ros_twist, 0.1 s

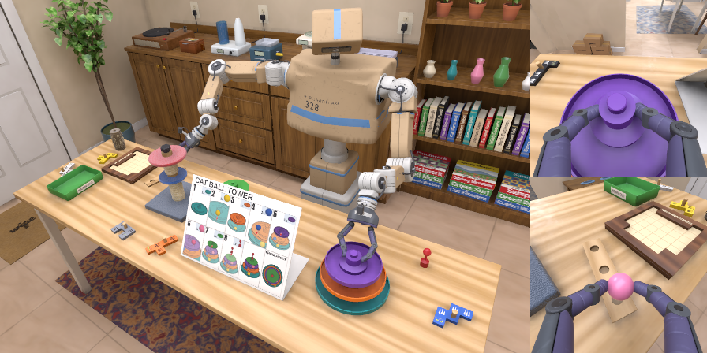R 416 -625 833, 57 -53 -63, -68 -73 0, 29, tips 0 -21 146, 0 25 146. L 643 353 888, 80 10 -59, 12 -99 -1, 38, tips 0 26 145, 0 -29 146. Base. Camera 1407 614 1754, -66 -48 -58, -54 84 -8

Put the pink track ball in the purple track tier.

right_twist: {linear: {x: 0.004, y: 0.009, z: 0.006}, angular: {x: 0.00, y: 0.00, z: 0.00}}
right_gripper: {position: 0.014}
right_thumb: {thumb_x: 0.000, thumb_y: 0.000, thumb_z: 0.000}
right_index: {index_x: 0.000, index_y: 0.000, index_z: 0.000}
left_twist: {linear: {x: 0.000, y: 0.000, z: 0.000}, angular: {x: 0.00, y: 0.00, z: 0.00}}
left_gripper: {position: 0.023}
left_thumb: {thumb_x: 0.000, thumb_y: 0.000, thumb_z: 0.000}
left_index: {index_x: 0.000, index_y: 0.000, index_z: 0.000}
cmd_vel: {linear: {x: 0.000, y: 0.000}, angular: {z: 0.00}}
